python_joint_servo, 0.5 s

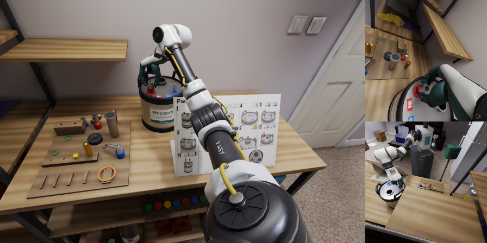R joints 54 52 73 57 -93 -20, 540 -565 237, 1 2 -100, 99 17 1, 23, tips 14 28 124, 24 65 125, 7 65 125, -10 41 65, -22 40 58. Torso joints 282. Base. Head -56 38. Camera 82 -78 609, 38 -65 -65, -83 -56 7
arm.servo_j([0.951, 0.915, 1.274, 1.000, -1.624, -0.356])
arm.gripper.move(0.023)
arm.move_thumb(0.014, 0.028, 0.124)
arm.move_index(0.024, 0.065, 0.125)
arm.move_middle(0.007, 0.065, 0.125)
arm.move_ring(-0.010, 0.041, 0.065)
arm.move_little(-0.022, 0.040, 0.058)
torso.move(0.282)
base.move(0.000, 0.000, 0.000)
head.move(-0.979, 0.663)

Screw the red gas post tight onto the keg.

arm.servo_j([1.198, 0.835, 0.962, 0.987, -1.789, -0.854])
arm.gripper.move(0.014)
arm.move_thumb(0.015, 0.031, 0.124)
arm.move_index(0.023, 0.062, 0.125)
arm.move_middle(0.007, 0.062, 0.126)
arm.move_ring(-0.010, 0.040, 0.065)
arm.move_little(-0.021, 0.039, 0.060)
